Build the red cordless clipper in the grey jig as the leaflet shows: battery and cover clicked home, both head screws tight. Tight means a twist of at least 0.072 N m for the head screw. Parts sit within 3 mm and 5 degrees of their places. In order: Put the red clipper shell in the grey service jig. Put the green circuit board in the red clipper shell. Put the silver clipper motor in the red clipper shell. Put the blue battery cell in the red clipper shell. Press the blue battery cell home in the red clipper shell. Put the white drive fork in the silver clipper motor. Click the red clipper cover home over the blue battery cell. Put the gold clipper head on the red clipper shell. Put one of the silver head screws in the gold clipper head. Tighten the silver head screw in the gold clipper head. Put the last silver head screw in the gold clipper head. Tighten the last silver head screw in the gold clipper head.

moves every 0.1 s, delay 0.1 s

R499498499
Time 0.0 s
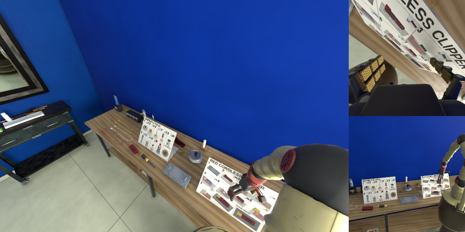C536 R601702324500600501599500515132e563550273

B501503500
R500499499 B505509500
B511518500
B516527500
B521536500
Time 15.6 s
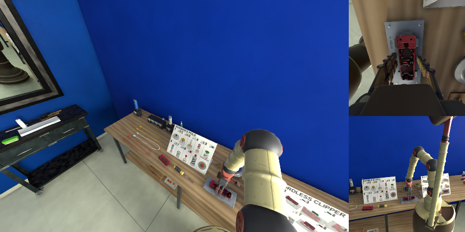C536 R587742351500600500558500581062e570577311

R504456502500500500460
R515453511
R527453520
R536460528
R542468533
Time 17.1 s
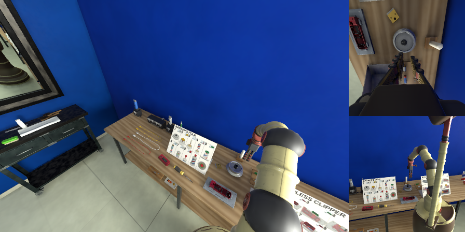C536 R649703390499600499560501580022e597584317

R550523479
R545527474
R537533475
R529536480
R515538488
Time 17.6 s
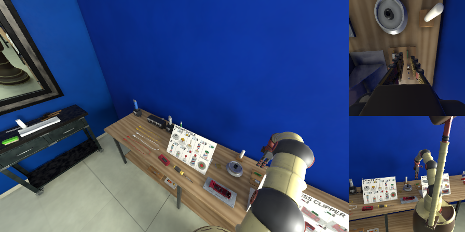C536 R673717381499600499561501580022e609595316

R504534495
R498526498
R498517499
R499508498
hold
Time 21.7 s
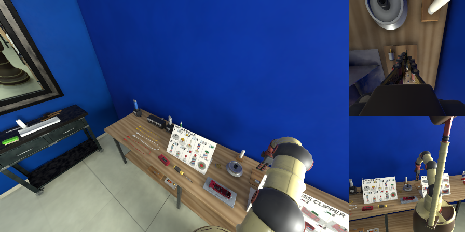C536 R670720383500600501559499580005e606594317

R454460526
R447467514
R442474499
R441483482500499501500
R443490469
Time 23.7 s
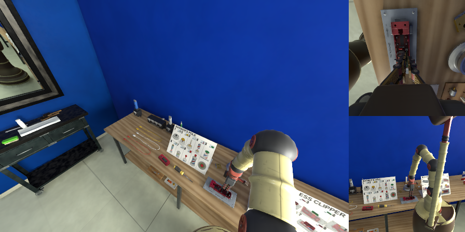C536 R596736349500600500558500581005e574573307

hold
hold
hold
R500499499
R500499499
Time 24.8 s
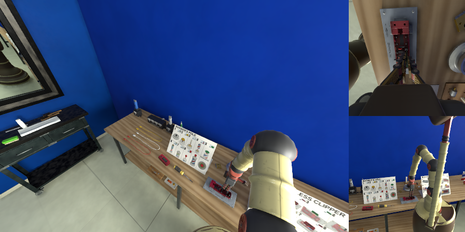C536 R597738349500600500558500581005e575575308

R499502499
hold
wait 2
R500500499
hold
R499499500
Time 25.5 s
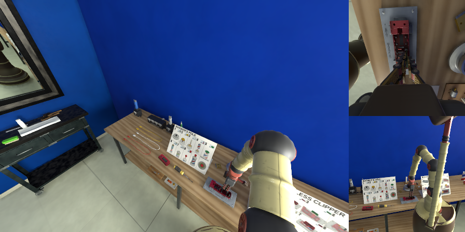C536 R597738349500600500558500581004e576575308

R498499499
R498500498
hold
R499500497
hold
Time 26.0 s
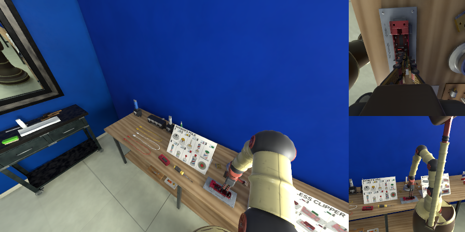C536 R597738349500600500558500581004e575575308

R499501498
hold
hold
R499497498
R499494498
R499493499
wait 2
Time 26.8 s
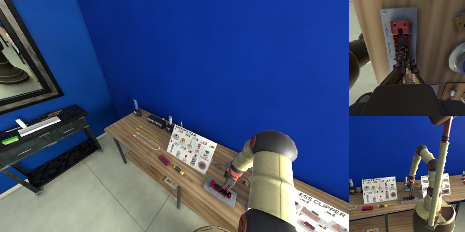C536 R596736349500600500558500581005e575574307

hold
R500499499
R500501499
R499503499
R499504499
R499503499
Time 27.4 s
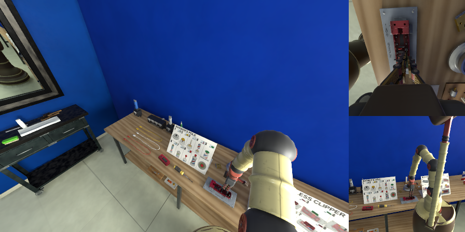C536 R596738349500600500558500581005e575575308

hold
hold
hold
hold
hold
R499503499
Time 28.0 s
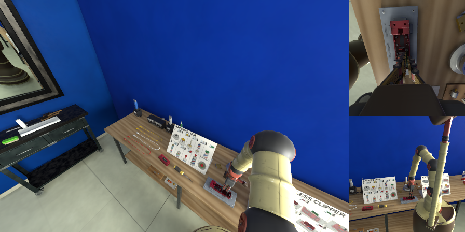C536 R596739349500600500558500581004e575575308

R499507499
R499505499
hold
hold
hold
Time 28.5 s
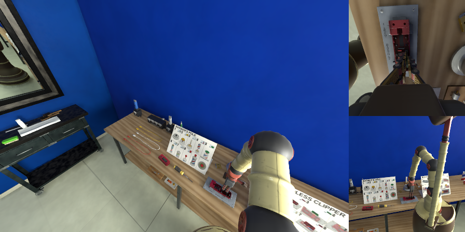C536 R596741349500600500558500581004e576577310

hold
R500499499500500500510
R500499499500500500508
hold
hold
hold
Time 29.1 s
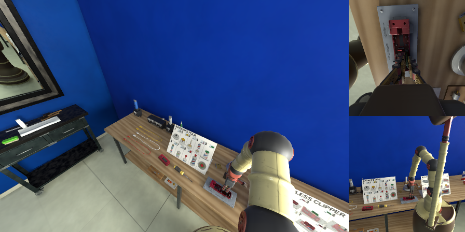C536 R596741349500600500558500581012e576577310

hold
hold
hold
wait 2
R499485499
R499471499500500500526
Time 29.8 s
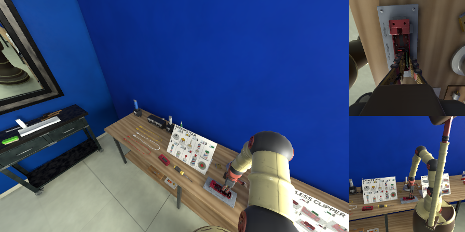C536 R596741349500600500558500581014e576577310

R501456501
R504449505
R513449518500500500500
R523455531
R530463541
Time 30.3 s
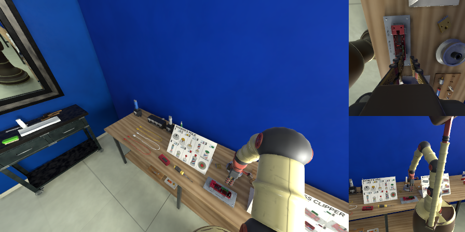C536 R601717355500600501558499581023e572564300

R534470545
R536474545
R537477544
R541481541
R546487538501501499500
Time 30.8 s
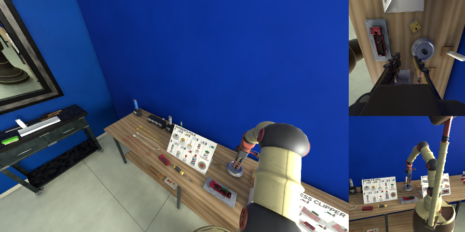C536 R620702378499600499558501582040e578566306

R552495530
R556504522
R558513510
R557520501
R555525492
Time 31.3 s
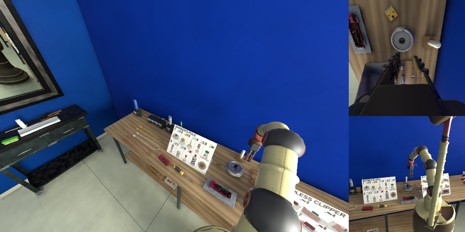C536 R652706390499600499559501581040e597585317

R550528485501501499500
R541532473
R529534463
R511530455
R495526453
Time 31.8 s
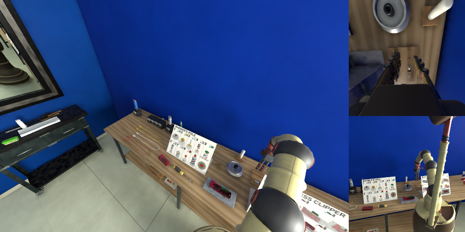C536 R671724375499600500559501580040e609595313

R489524460
R491523471
R496521485
R499517495
R499510499
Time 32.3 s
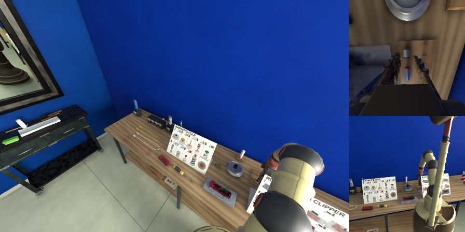C536 R669735364500600500559500580040e611595310

hold
hold
hold
hold
hold
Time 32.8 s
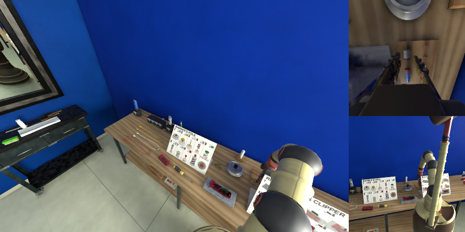C536 R668737363500600500559500580040e611596311

R499505499
R499512498500501500500
R499515498
R500511499
R499505499
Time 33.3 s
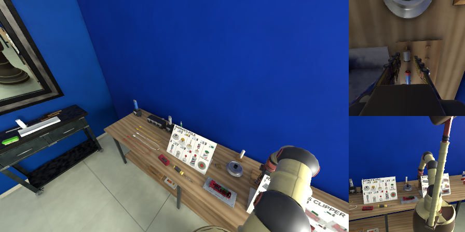C536 R668743363500600500560500580040e612600311

R499500499
hold
R499498499501500500479
hold
R499498499500500500500
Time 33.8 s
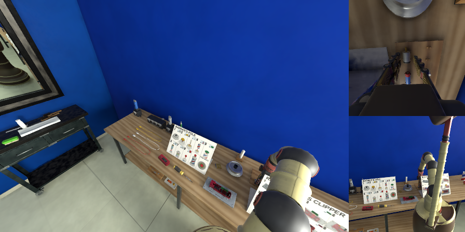C536 R668744363500600500560500580040e613601312

hold
hold
hold
hold
hold
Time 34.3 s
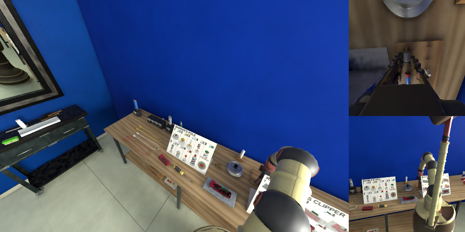C536 R668744363500600500560500580024e613601312

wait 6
R499487498
R499475500
R498464507
R495460516
R491461531
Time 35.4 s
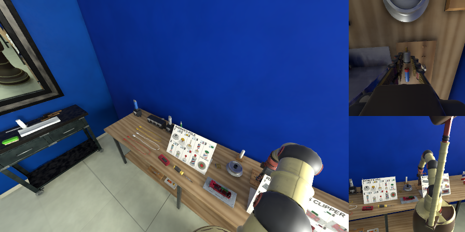C536 R667731367500600501560499580024e609593311

R487464544
R482467549
R476468546500499500500
R462470530
R450472513
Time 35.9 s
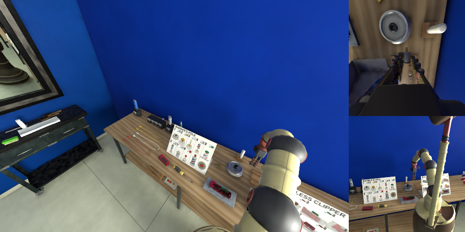C536 R658715388500600499559501580024e602591318

R444476496
R442482483
R443488476500499501500
R444492473
R445496470
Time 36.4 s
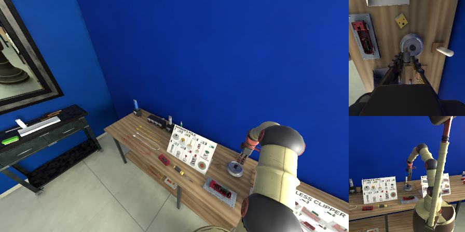C536 R625705382501600501559499581024e582571311

R445499468
R447504466
R449509464
R453517462
R457523462500499501500
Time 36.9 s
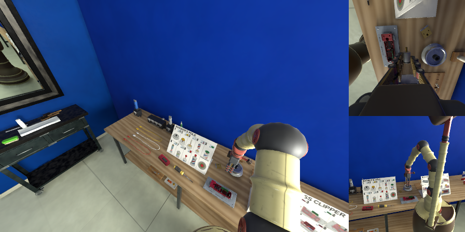C536 R597710365501600501559499581024e568562301

R463530466
R470534472
R482535483
R493533493
R499526498
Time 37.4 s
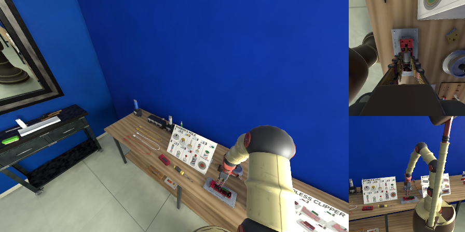C536 R584728354500600500558500581024e567568306

R500518498500500500500
R500507498
R499500498
hold
hold
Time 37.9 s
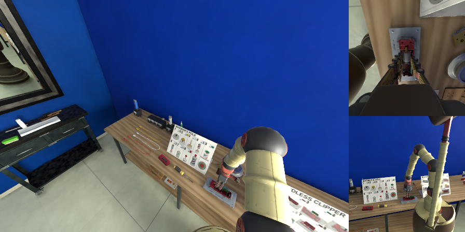C536 R584734353500600500558500581024e567571308

R500501499
R500503499
R500504499
R500505499
R499506499
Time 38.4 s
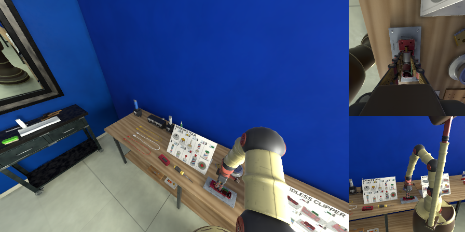C536 R584736353500600500558500581024e568573310

R499506500
R499505500
R499505499
hold
R499499499
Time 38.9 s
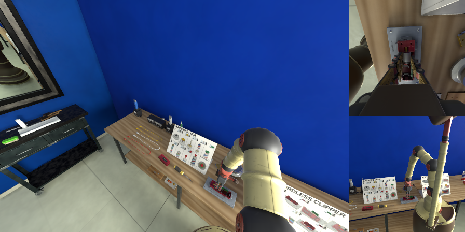C536 R584740353500600500558500581024e569575312

R499498499
hold
R500499499500500500510
R500498499500500500505
hold
R499498499
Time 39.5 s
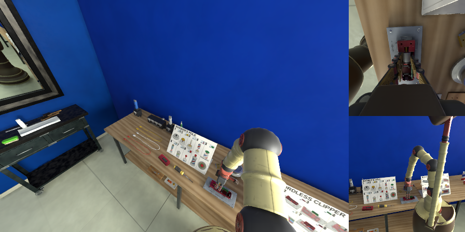C536 R584740353500600500558500581025e569576312

hold
hold
hold
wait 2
R500486499
R500471500500500500505e494484484
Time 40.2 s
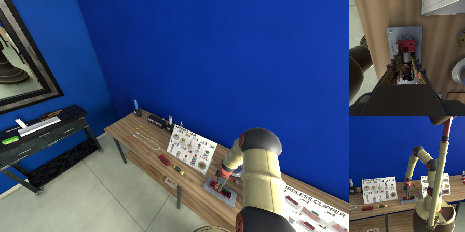C536 R584740353500600500558500581029e569576312

R503458502e492476478
R508452504e494476477
R520450514
R531454521
R540459526
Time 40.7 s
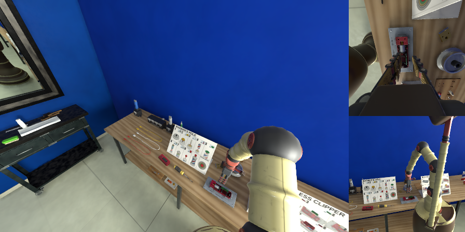C536 R593714360500600501558500581034e567562300

R546465526
R551471522
R555476518
R558480515
R559483513
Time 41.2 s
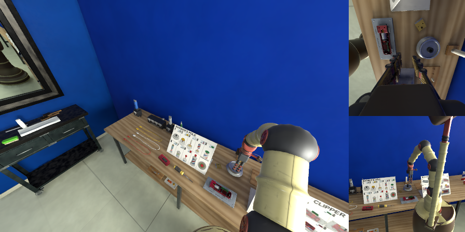C536 R618700370499600500558501581034e575563301

R559487512
R560489511501501499500
R561491509
R561492507
R561496504
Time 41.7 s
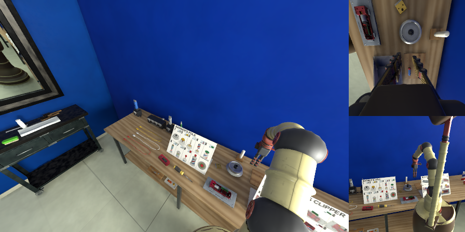C536 R654694376499600500559501581034e595573307

R561501500
R559509492
R555516485
R543527474
R531535466
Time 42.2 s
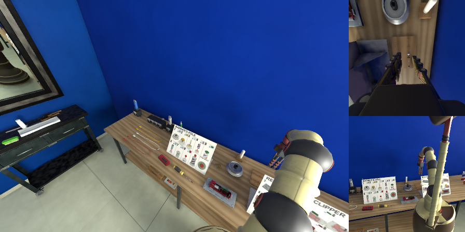C536 R683700372499600500559501581034e609586308

R518542460500501499500
R510543458
R505544459
R504542464
R503537473
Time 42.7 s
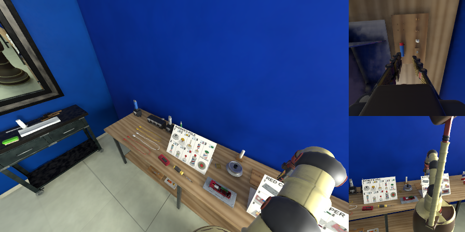C536 R692726350499600500559501581034e621596301

R502532482
R500524491
R499517496
R498508499
hold
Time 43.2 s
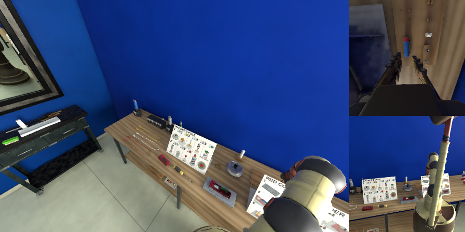C536 R692738345499600500559501581034e623602300

hold
R499498498
hold
hold
R500505499
R500511499
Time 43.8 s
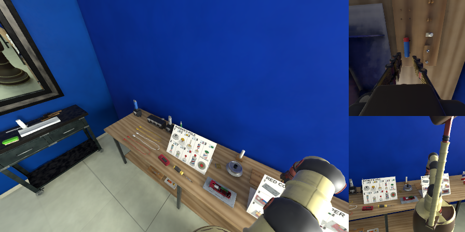C536 R692739346500600500559500581034e624604301

R499513498500501500500
R499510499
R499505499
hold
hold
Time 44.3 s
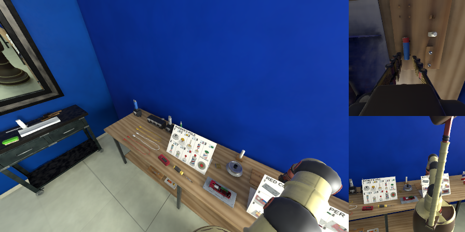C536 R692745345500600500560501580034e625607301

R499498499501500499480
R499498499
R499498498500500500500
hold
R499498499
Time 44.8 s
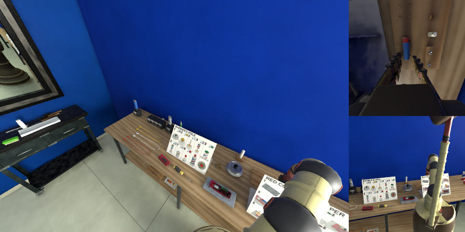C536 R692745345500600500560500580034e625607301

hold
hold
hold
hold
hold
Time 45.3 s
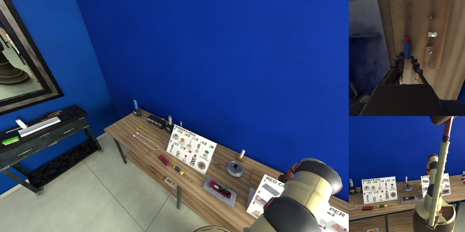C536 R692745345500600500560500580017e625607301

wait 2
R499487499
R499474500
R499462506
R498456514
R497453528
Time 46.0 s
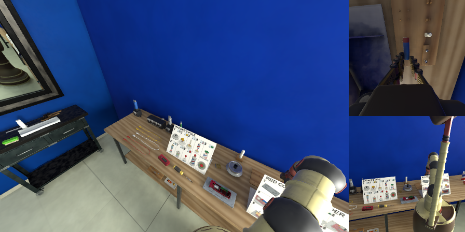C536 R692736346500600500560499580017e622601301

R495453540
R493454545
R489456545
R478459541
R466462535501499500500
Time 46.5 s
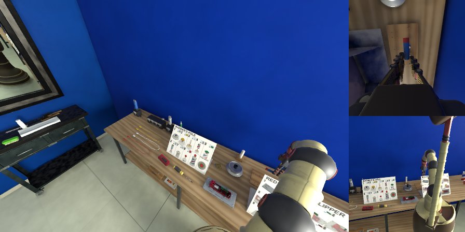C536 R688709369500600500560500580017e614592309

R453467524
R445473515
R440481507
R438486502
R437492496
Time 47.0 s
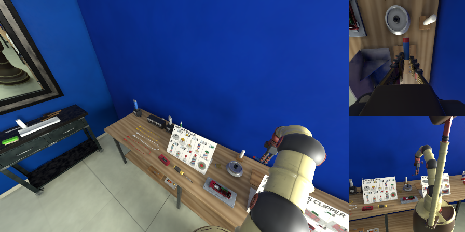C536 R664696380501600501559499581017e600579310

R437495491499499501500
R438500484
R440504478
R444511471
R450516464
